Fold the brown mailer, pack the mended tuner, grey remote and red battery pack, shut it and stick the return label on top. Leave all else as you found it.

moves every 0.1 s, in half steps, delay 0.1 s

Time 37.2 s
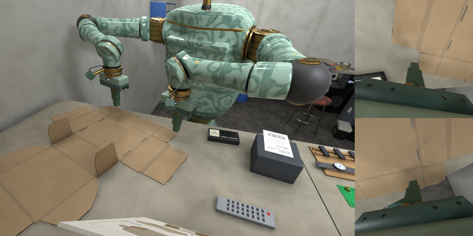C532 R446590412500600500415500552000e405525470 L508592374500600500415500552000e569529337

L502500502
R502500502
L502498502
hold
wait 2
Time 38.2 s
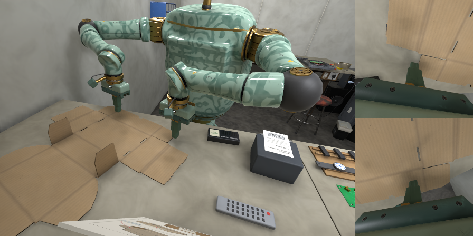C532 R446599413500600500415500552000e405529470 L507601375500600500415500553000e568534338

R502518500 L502516502
R502516502 L500514502
R500510502 L495508503
L490506506
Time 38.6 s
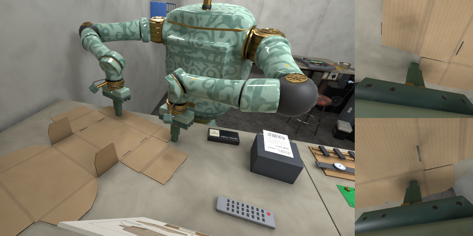C532 R446603413500600500415500552000e405532470 L507605375500600500415500552000e567538338

L488504510
L486500509502500502500
L488486508506500510500
R502506500 L486468509512500519500
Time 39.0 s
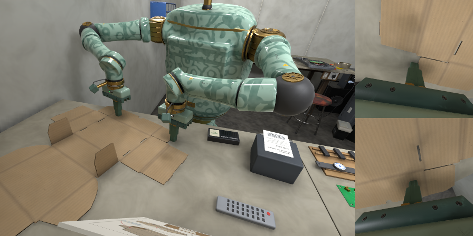C532 R446603413500600500415500552000e405532470 L505604376500600500415500553000e566537338

L483454511515500526500e546508494
L478452516517500526500
L464454525514502522500
L449458534511500515500
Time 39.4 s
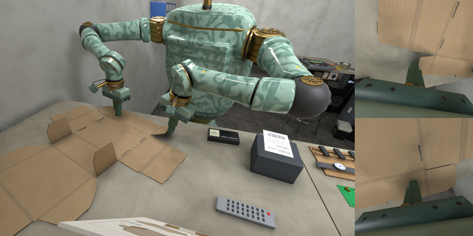C532 R446603413499600500415499552000e405532471 L502595378483598510416481551000e574538337

L437474541506500508500
L437490541
L442510540
L445528537
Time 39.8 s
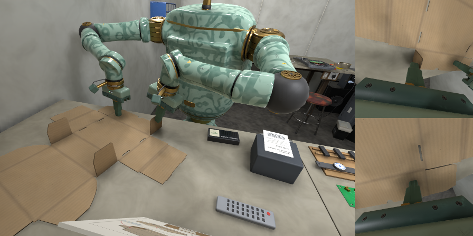C532 R446603413500600500415500552000e405532470 L489591386479597513418475551000e563537339

L450540532
L459546526
L476536515
L493524505
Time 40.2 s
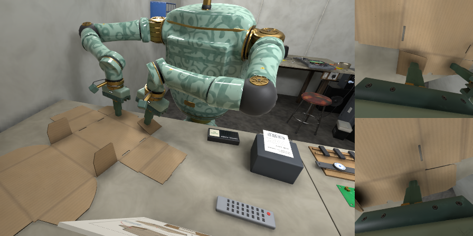C532 R446603413500600500415500552000e405532470 L479600392479597513418475551000e551542344

L502518500
R500500502 L502516498
R488474510 L500510498
R471448520 L500510498500500500500
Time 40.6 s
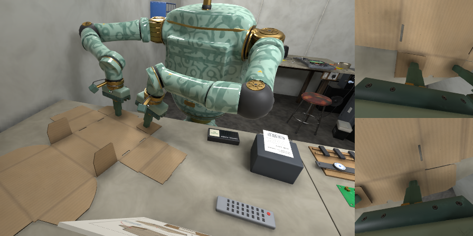C532 R446602413500600500415500552000e405532471 L478602393478597514418474551000e550545345

R450460532
R433486544
R424498548502500500500
R426502547
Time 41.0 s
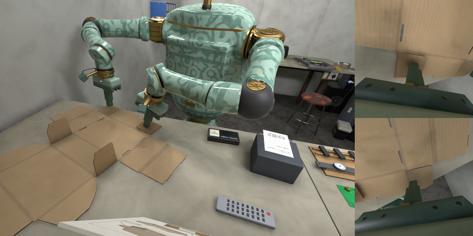C532 R433595421500600499415500552000e404528484 L478602393478597514418474551000e550545345

R440518540502500500500
R457532529
R478530514
R493522503
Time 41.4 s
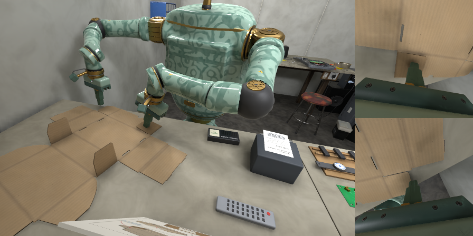C532 R422600428500600500415500552000e405529496 L478602393478597514418474551000e550545345

R500516498
R502514498
R505508497
R510502494
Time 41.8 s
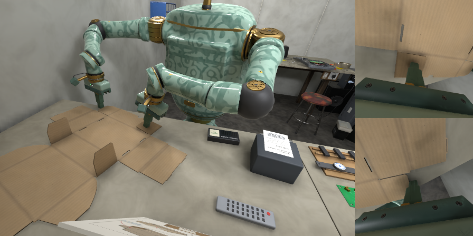C532 R422603428500600500415500552000e405531496 L478602393478597514418474551000e550545345

R512500492
R514496491498500498500
R515480489494500488500
R517464489488500481500
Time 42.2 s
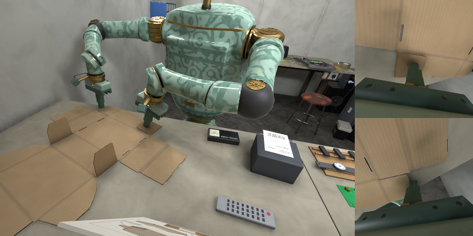C532 R423603427500600500415500553000e405531495 L479602392479597513418475551000e550545345

R519458488483500476500
R526456483482500471500
R541454474487500477500
R555460465491500484500
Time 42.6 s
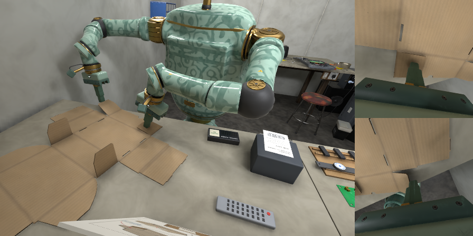C532 R426593425517598490417520552000e406528501 L479602392479597513418475551000e550545345

R565478459494498490500
R565496457
R560512460
R555528463498500500500e494508443
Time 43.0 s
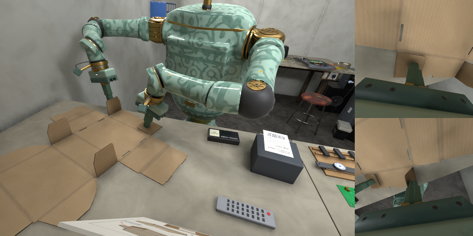C532 R440589417522597487417525550000e404528494 L479602392478597513418474551000e551545345

R550540468
R541544474
R523536487
R507524495
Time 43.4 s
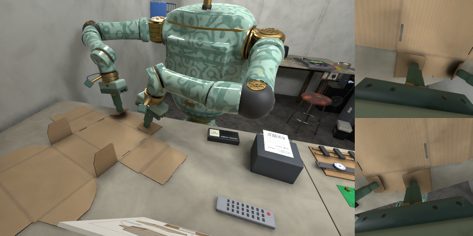C532 R450598411522597487417525550000e404531482 L479602392478597513418474551000e550545345

R500518500
R498516502
R498510502
hold
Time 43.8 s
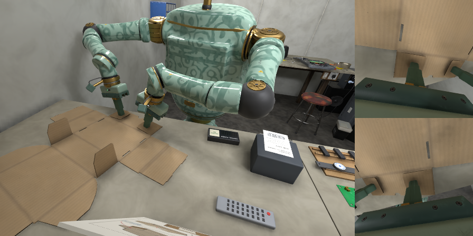C532 R450601411522597486418526550000e404534481 L479602392478597513418474551000e550545345

R498508502
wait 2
R488476508 L509476496e512492492
R474444515 L523444489
R467426521502500502500 L535424479498500498500
R464426525503498505500 L545424475497502495500
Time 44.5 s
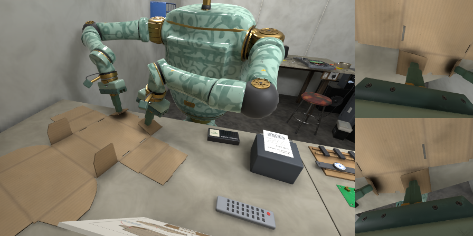C532 R447595412522597487418526551000e404531484 L481597391478597514418474551000e553542343

R464434514503490507500 L541440481495512495500
R471446500500476508540 L535456489493524494500
R491468475498460510540 L526472502491538494500
R510488455496448509540 L520484513491552496500
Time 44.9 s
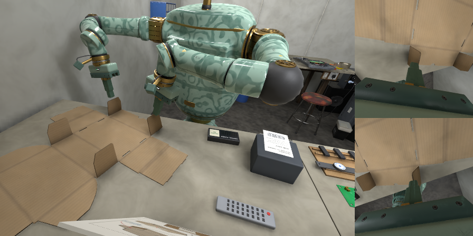C532 R440581415518598489412522543006e404524489 L489583387482598512422479559000e558531339

R520496445494442507533 L515494518490560498500
R523498442492442506500 L510498521490560498500e478508507
R523500444492442506500 L509500525491560496500e473510510
R523500444492442508500 L509500523491560496500e475506511
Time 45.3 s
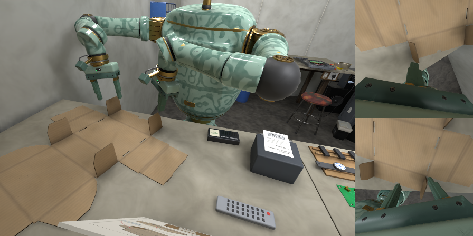C532 R443580403517598492401517502069e404525474 L492581390489599511454486587000e555530340

R523498444492444508500 L509500523492560498500
R523498444492444506500 L509500523492560498500
R523500444492442506500 L507500522490560498500
R521500443492442508500 L507502522490560498500
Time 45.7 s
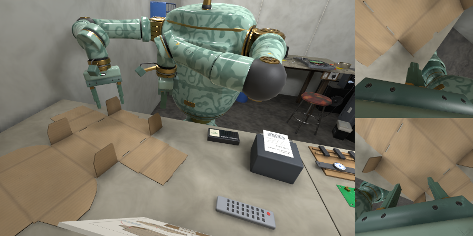C532 R448579391515599493410511458069e408527459 L494581395496600508498492600000e550531343

R521500443492444508500 L509502523490560498500e475512513
R522506448492446506500 L508508520492558498500
R517534459493456505500 L505532515494542499500
R510558472495470503500 L504550509496524499500
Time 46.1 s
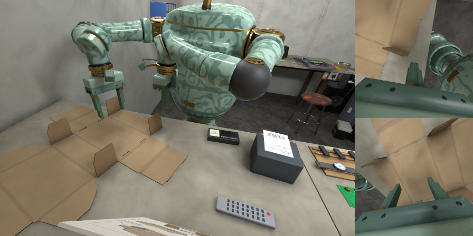C532 R453580378513599494436503423069e413530446 L496582400500600502543499590000e544533346

R505542487497486503500 L501536504
hold
R500500502 L502500502
R500500502
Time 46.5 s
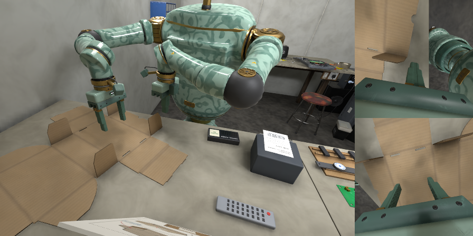C532 R455588374512599493448500415069e416536443 L496590401500600500553500585000e543539347

hold
hold
R500540502 L498508498
R497574503 L497516495
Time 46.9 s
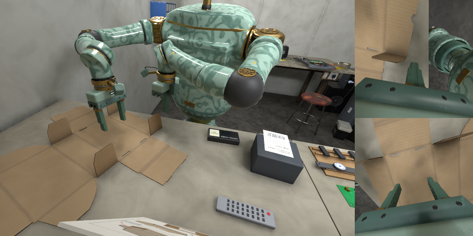C532 R455588374511599493448500415069e416536443 L496590401500600500552500585000e543539347

R498562502 L497518495500502500500
R500530502 L497518497
R502516502 L497518497e505524503
R502514502500502500500 L497518495
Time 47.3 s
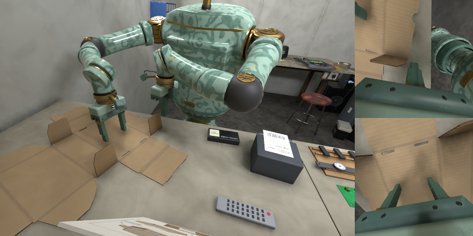C532 R454600374512599493448500415069e417543444 L495594400500600500553500585000e544542347

R500516500 L497518495
R500514500 L497516495
L494504490
L489490483
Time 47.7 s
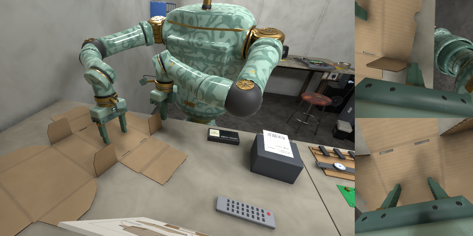C532 R454602375512599493447500415069e417544444 L495598399500600500553500585000e545546348

L489480483
L491476486
L489476483
L486474480
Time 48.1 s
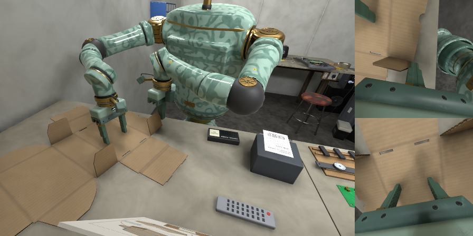C532 R454602375511599493447500415069e417544444 L493594396501600500553499585000e545544347

L481470473
R502514502 L474466461
L469472454e503488497
L468480450e502498498
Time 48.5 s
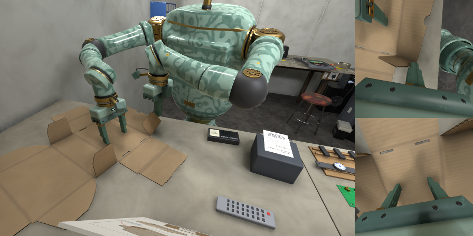C532 R454602374511599493447500415069e417544444 L490588391501600501553499585000e545538346

L470492452
L473500457
L477506466
L480510471
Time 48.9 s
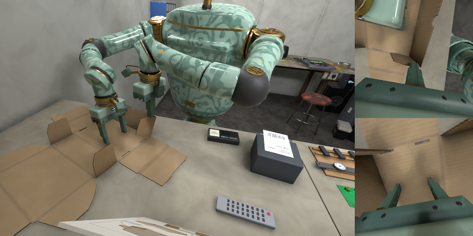C532 R454602374511599493447500415069e417544444 L484584382501600501553499585000e545537346

L481512473
L485514476
L486512478
R502506502498498498500 L488512481
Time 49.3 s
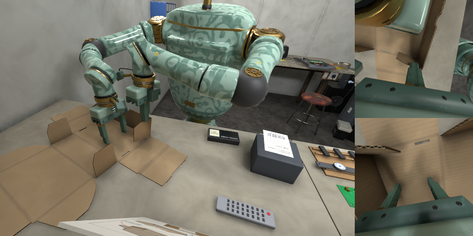C532 R454602374511599493447500415069e417544444 L480585376500600500553500585000e545538346

R503470505495498493500
R505426507491500486500
R505398507487500483500
R508400512489500483500
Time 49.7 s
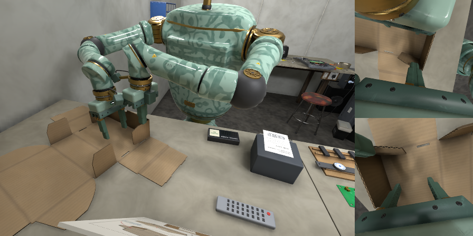C532 R455595375517598489447500415069e415541447 L478586374501600500553499585000e544539346

R523426534492500488500
R535462553
R529516545503500503500
R519566527510500510500
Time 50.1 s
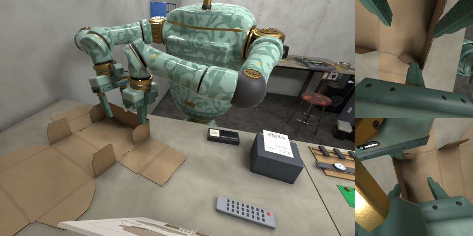C532 R459579383525596483447499415069e410535454 L478586374501600500553499585000e544539346

R508592510513500517500
R498592498512498519500
R494566492510498512500
R494536492
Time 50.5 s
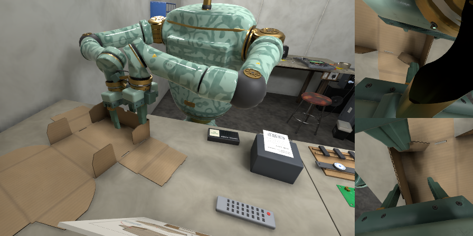C532 R461596386514599491447500415069e413541450 L478586374501600500553499585000e544539346

R495520495
R498516498
R500512500
R500514500
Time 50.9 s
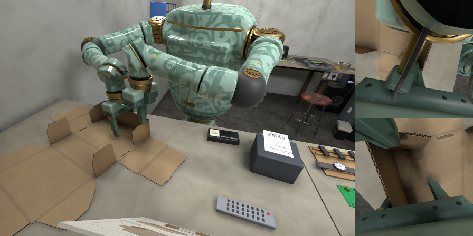C532 R460602384512599493447500415069e414544449 L478586374501600500553500585000e544539346

R500514500
hold
hold
L487480483500500500540
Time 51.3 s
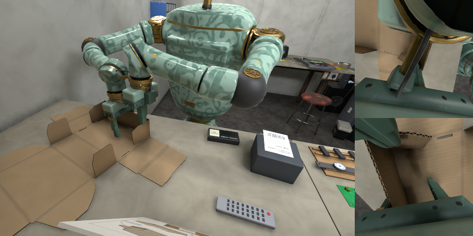C532 R460603384511599492447499415069e414544449 L478586374500600500553500585000e544539347

L474458461500500500540
L460466440500500502540
L450488423500500502540e474504515
L443500416500500500540
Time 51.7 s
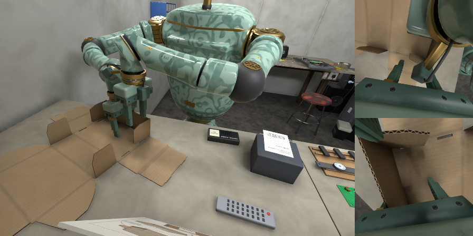C532 R460603384511599492447498415069e414544449 L473580366500600500553500585052e542535347

L442504413500500500521
L444502414
L448510421
L468540450
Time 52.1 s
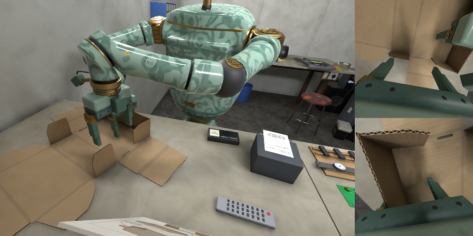C532 R460603384510599492447498415069e414545449 L462580347501600501553498585100e532535354

R500512500503500497500 L488570481
L498580498
L503572507
L508540512
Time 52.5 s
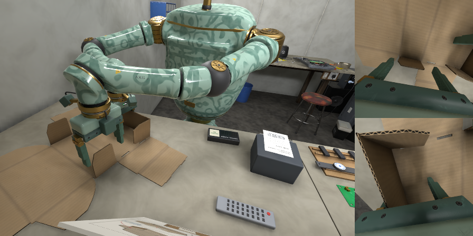C532 R460603384510599491447498415069e414545449 L458592341501600501553499585100e527540359

L511504515
L509486516
L508480518
L510478521
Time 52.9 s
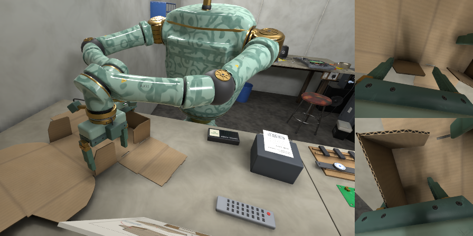C532 R460603384511599491447498415069e414545449 L460595343500600499553501585103e530543357

L512478521
L515478526
L519478533504500499475
L522478538
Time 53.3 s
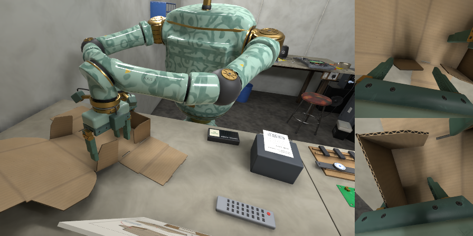C532 R461603384511599491447498415069e414545449 L462590346499600498553502585103e534541354

L524482540
L525494543
L524498540
L521502533
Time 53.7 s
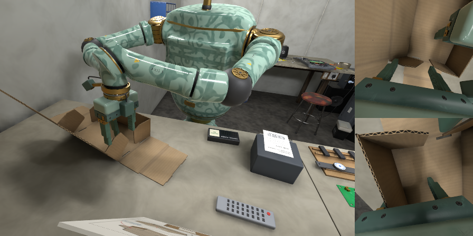C532 R461603384511599491447498415069e414545449 L466585354498600498553503585079e538540350

L516506528
L515508526
L517510524503500497500
L516508522
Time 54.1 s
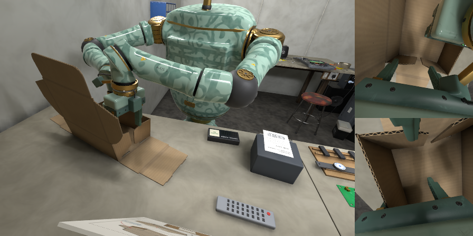C532 R461603384511599491447498415069e414545449 L470585360499600499553502585079e541540349

L515508518
L510514512
L505520507502502498486
L503524507
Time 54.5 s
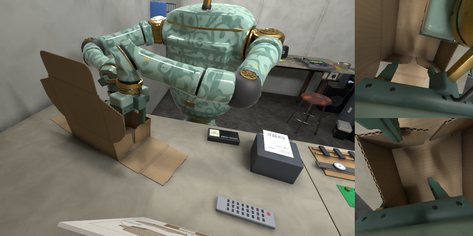C532 R461603385511599491447498415071e414545449 L472585363499600499553501585076e542540348

L502522502
hold
L502520502
hold
hold
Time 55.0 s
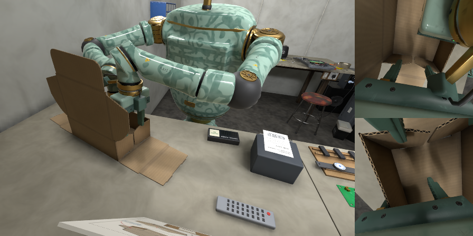C532 R461603384511599491447498415069e414545449 L473586364499600500554500584061e542541348

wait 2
R500468500
R498422500
R498396498
R496398501500504498500
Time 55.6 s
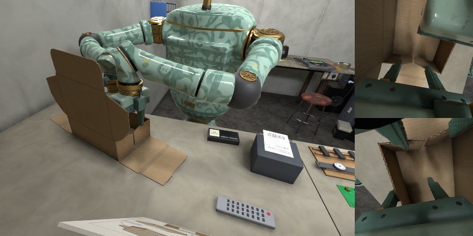C532 R460592384511599492447499415069e413540448 L473586364500600500554500584061e542541348

R473420510502516498500
R446448521504532501500
R424474530506546501500
R414490534506556501460
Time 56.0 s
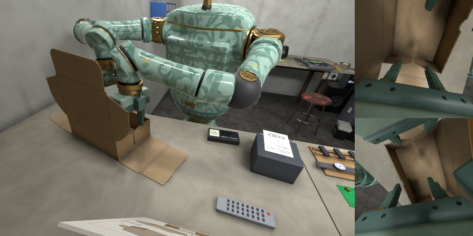C532 R452577388510599492433501426069e410527452 L473586364499600500554500584061e542541348

R419498533506562501460
R430498529506564501460
R435498526508564502463
R433498526508564502500
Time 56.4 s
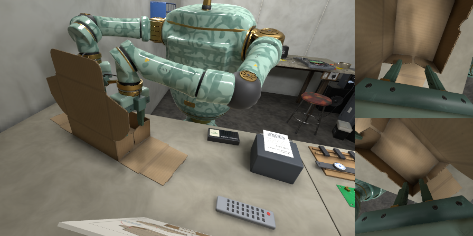C532 R435576394506600493406503465014e406523465 L473586364500600500554500584061e542541348

R432500528506564501500
R434500528506564501500
R434500528506564501500
R432504530507564504500
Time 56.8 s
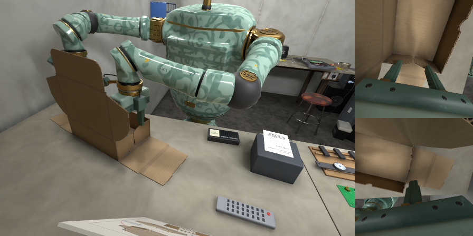C532 R420576400502600496401503514000e404520472 L473586364500600500554500584061e542541348

R424514538507556504500
R417524543503546503500
R418538547502526500500
R423546550502510500500
